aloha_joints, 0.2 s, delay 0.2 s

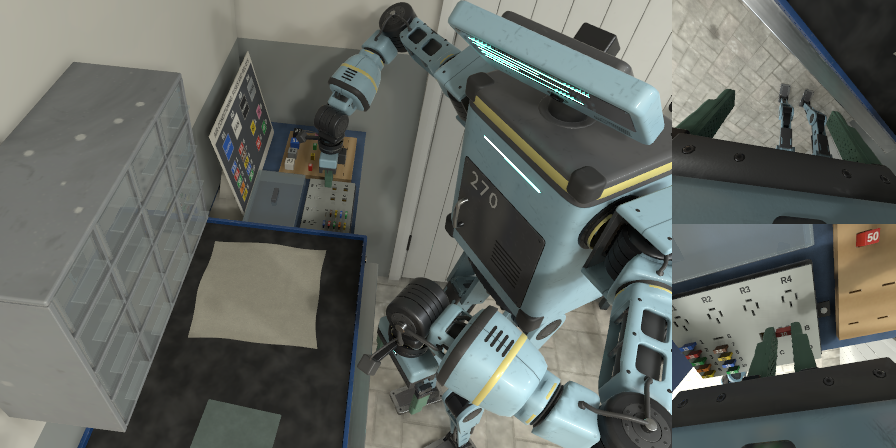R joints 63 95 -93 118 73 -57 59, 237 -491 60, -1 0 -100, -50 -86 0, 18. L joints 94 46 -84 110 90 -94 64, 415 207 251, 0 0 -100, 0 -100 0, 110. Torso joints 520. Base. Camera 727 544 1098, -31 -61 -73, -91 41 5
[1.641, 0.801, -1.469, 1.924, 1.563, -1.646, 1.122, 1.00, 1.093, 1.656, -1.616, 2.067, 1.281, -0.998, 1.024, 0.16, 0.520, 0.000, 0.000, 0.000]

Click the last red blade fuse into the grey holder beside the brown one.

[1.641, 0.801, -1.469, 1.924, 1.563, -1.645, 1.122, 1.00, 1.098, 1.459, -1.565, 2.110, 1.197, -1.113, 1.266, 0.00, 0.520, 0.000, 0.000, 0.000]
